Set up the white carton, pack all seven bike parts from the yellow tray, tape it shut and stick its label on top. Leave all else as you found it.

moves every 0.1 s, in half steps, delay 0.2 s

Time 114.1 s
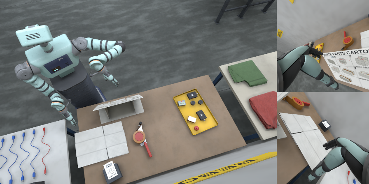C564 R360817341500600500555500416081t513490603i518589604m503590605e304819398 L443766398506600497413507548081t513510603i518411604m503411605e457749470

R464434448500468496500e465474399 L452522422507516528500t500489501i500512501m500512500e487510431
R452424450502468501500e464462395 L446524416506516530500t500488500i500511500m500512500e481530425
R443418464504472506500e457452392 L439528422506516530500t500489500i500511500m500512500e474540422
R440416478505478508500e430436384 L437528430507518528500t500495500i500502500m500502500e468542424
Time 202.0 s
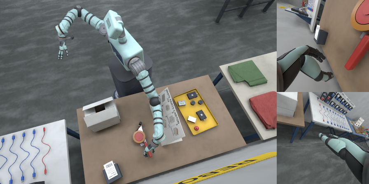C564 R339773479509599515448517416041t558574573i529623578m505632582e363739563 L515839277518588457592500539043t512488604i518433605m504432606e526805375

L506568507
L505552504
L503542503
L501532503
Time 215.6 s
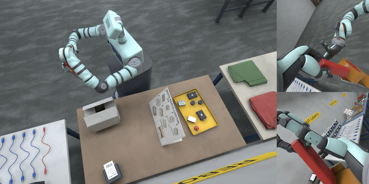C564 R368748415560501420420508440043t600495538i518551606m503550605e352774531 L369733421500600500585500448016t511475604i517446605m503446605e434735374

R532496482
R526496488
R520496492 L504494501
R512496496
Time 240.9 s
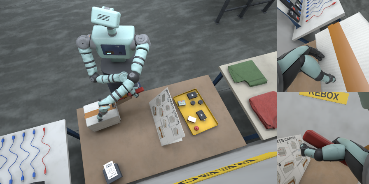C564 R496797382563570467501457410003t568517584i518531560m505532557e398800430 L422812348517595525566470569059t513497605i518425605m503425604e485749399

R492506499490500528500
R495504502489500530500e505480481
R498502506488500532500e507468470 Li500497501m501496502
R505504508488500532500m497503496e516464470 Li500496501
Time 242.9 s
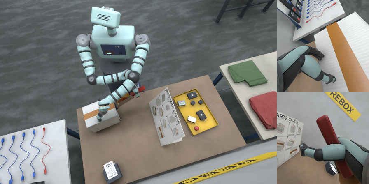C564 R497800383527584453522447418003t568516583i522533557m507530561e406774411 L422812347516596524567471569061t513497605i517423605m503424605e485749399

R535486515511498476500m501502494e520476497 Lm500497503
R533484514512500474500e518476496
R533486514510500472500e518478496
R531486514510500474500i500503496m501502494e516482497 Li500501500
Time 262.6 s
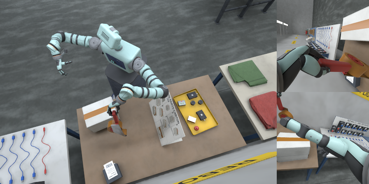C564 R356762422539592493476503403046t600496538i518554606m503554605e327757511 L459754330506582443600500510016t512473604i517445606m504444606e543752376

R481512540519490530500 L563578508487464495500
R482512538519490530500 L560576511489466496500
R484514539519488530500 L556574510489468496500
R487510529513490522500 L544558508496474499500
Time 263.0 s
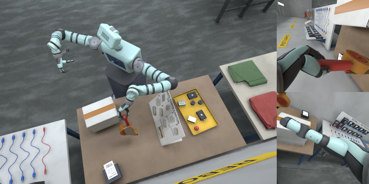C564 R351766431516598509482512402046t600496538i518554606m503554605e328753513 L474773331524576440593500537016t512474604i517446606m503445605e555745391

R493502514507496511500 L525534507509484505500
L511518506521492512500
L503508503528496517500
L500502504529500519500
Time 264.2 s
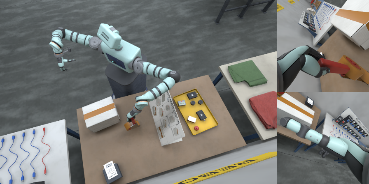C564 R348768435502598517486518403046t600496538i518554606m503554605e328752514 L481791334505600492585500552016t511474604i517446606m503445605e556743395

L499498502512500509500
hold
L500494504500500500500
hold
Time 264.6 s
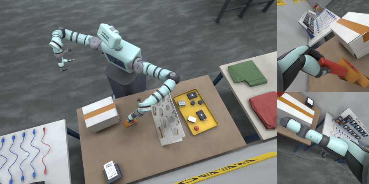C564 R348768435502598517486518403046t600496538i518554606m503554605e328752514 L481792335496600506585500552016t511474604i517446606m503445604e556744394

hold
hold
R497498503 L496494505
R496498505
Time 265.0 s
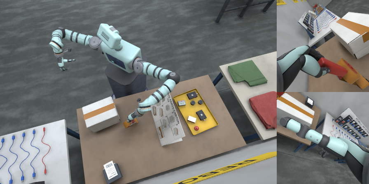C564 R348768435502598517486518403046t600496538i518554606m503554605e328752514 L481792335496600506585500552016t511474604i517446606m503445604e556744394

hold
hold
L501498503
L503510497
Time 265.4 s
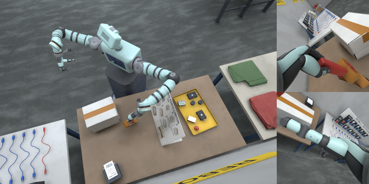C564 R347768435502598517486518403046t600496538i518554606m503554605e328752514 L480792335496600506585500552016t511474604i517446606m503445604e556744393

L507520492502500501500
L513514481
L520506469503500503500t505468484i500525488m500510497
L531506452507500505500
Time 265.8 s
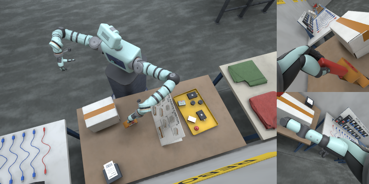C564 R347768436502598517486518403046t600496538i518554606m503554605e328752514 L481796334496600507585500552016t511474604i517446606m503445604e556746392

L541510436511500506500
L547512426512500509500
L551512421508500507500
L547516426
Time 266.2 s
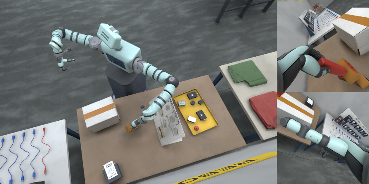C564 R347768436502598517486517403046t600496538i518554606m503554605e328752514 L489799321492599513586500552016t511474604i518446606m502445605e553754385

L542520432495498496500
L542526432488498491500
L546532428483500489500e459532466
L546540428479500488500
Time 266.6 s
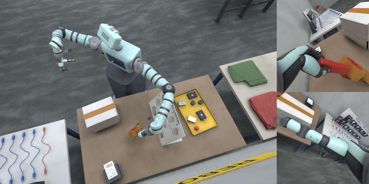C564 R347768435502598517486518403046t600496538i518554606m503554605e328752514 L499804304491599514585500552016t512474604i518446606m502445605e546764376

L543546431477500487500
L541554434476500485500
L537560439476500485500
L527572457474500484500
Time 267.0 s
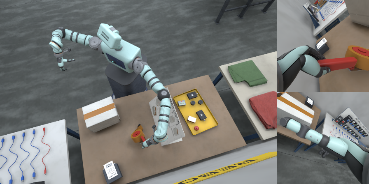C564 R347768435502598517486517403046t600496538i518554606m503554605e328752514 L510814288499600501585500552016t513474604i518446606m502445606e536772369

L516586474470500483500
R500498504 L508594490468500482500
L504594501470500483500
L500584506475500487500m502512494
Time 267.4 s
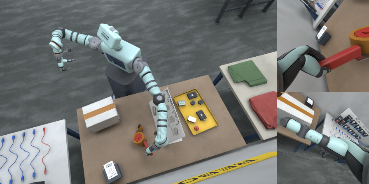C564 R347768435502598517486518403046t600496538i518554606m503554605e328752515 L515833278511598482585500552016t513474604i518446606m502444606e535781369

L495574507478502490500e508532512
L494562504482502491500i498524489m501514493
L496550505488500493500
L499542504489500494500i498521491m501513494
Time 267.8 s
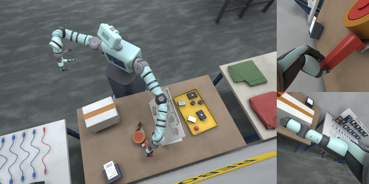C564 R347768435502598517486518403046t600496538i518554606m503554605e328752514 L516851278521592467585500552016t511474604i518447605m503444606e537789372

L499534502491500497500i496519492
L499518502
Lt507467484i500522490m501512495
Lt506466483i498520491
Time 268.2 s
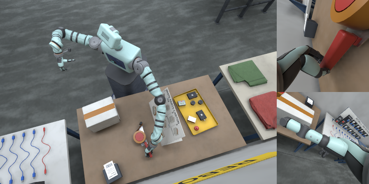C564 R347768436502598517486518403046t600496538i518554606m503554605e328752514 L516860278524589461585501553016t510475604i518448605m502445605e536794373

hold
L499500502499500497500t505474489i500515494m501509496
L499498502t504490498i504507498m500502499
Lt502500500i504500500m500499500
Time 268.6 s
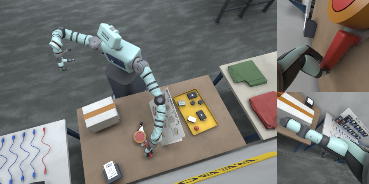C564 R347768436502598517486518403046t600496538i518554606m503554605e328752514 L516861278524589461585501552016t509476604i513448604m502446605e536794373

Lt501500500i501498500m500498500
L499498502t501501499i501498500m500497500
Lt501501499i501498500m500497500
Lt502506499i501494500m500494500
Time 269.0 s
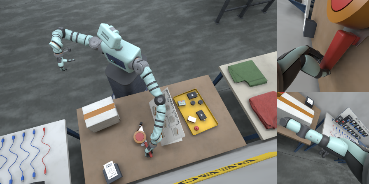C564 R347768436502598517486518403046t600496538i518554606m503554605e328752514 L516861278524588460585500553021t510478605i518446604m502444605e536794373

Lt503511500i500488501m501490500
Lt502511500i499488501m501490500
Lt501506501m501495500
hold
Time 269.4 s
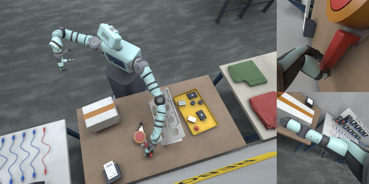C564 R347768435502598517486518403046t600496538i518554606m503554605e328752514 L516861278524588460585500553036t512485604i519438605m503436605e536794373

hold
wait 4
L499494502
hold
hold
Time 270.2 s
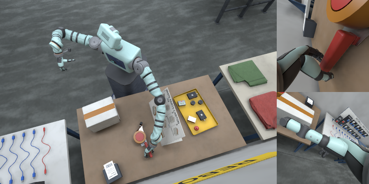C564 R347768435502598517486518403046t600496538i518554606m503554605e328752514 L516861278524588460585500553044t513489605i518433605m503433605e536794373

L499496502
hold
L499494504
L497482508
L493468512
L493456514
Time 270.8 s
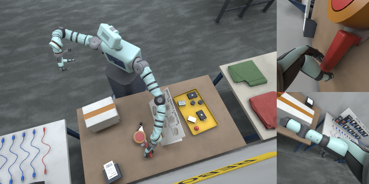C564 R347768435502598517486518403046t600496538i518554606m503554605e328752514 L515860278524588460585500552044t513489605i518433605m503433605e537792373

L493448514
L489430517
L484414526502500501500
L467416543506500502500
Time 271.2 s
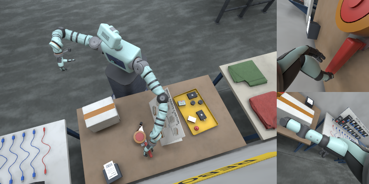C564 R347768436502598517486518403046t600496538i518554606m503554605e328752514 L514850280525588460585500553044t513489605i518433605m503433605e543782374

L450428560512498502500
L440438569514498503500
L436444574514498503500
L434448576514498503500
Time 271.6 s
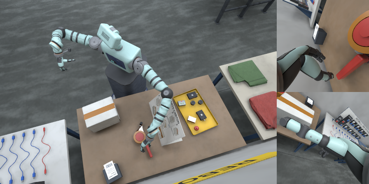C564 R347768436502598517486518403046t600496538i518554606m503554605e328752514 L505834291524591465585498553044t513489605i518433605m503433605e548767378

L434448574515498506500
L434448574515498506500
L434448574516498504500
L434448574514498503500e491480497
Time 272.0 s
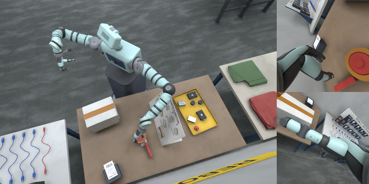C564 R347768436502598518486518403046t600496538i518554606m503554605e328752514 L491823307522594475584495555044t513489605i518433605m503433605e550759381

L434448574514498503500
L434446576516498504500
L434446574516498504500
L434448574514498503500
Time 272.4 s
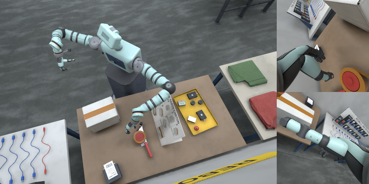C564 R347768436502598517486518403046t600496538i518554606m503554605e328752514 L476812323520597485583492556044t513489605i518433605m503433605e548756380

L434448574513498505500
L436448574513498505500
L436448574516498504500
L435450572516498504500
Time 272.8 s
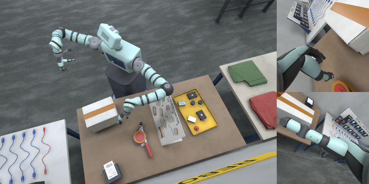C564 R347768436502598517486518403046t600496538i518554606m503554605e328752514 L461801339518598495582488556044t513489605i518433605m503433605e543755375

L435450572514498503500
L437448573514498503500
L443452568513498505500
L465470542508498503500
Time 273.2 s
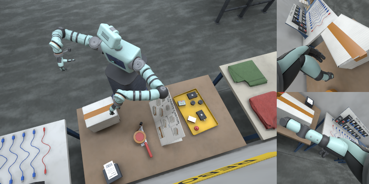C564 R347768436502598517486518403046t600496538i518554606m503554605e328752514 L446790356516599505581484556044t513489605i518433605m503433605e531752369

L490490515
hold
L504498500
hold
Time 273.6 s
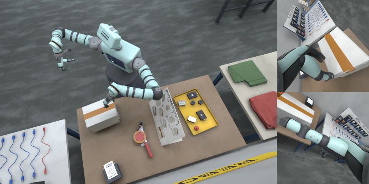C564 R347768436502598517486517403046t600496538i518554606m503554605e328752514 L439785363514598510581483557044t513489605i518433605m503433605e526751367

hold
L502498501
hold
L504498501
hold
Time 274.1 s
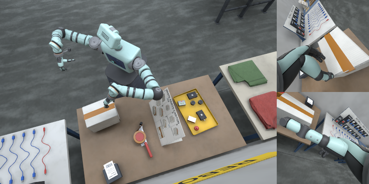C564 R347768436502598517486517403046t600496538i518554606m503554605e328752514 L440785363514598510581483557044t513489605i518433605m503433605e526751367

hold
hold
B500498502
B500494508
B501487517
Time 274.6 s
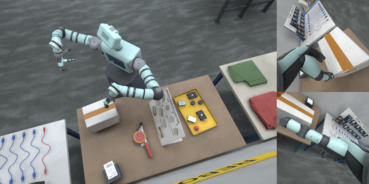C564 R347768436502598517486518403046t600496538i518554606m503554605e328752514 L440786363514598510581483557044t513489605i518433605m503433605e526751367

B502479526
B503472535
B503466543
B504461550
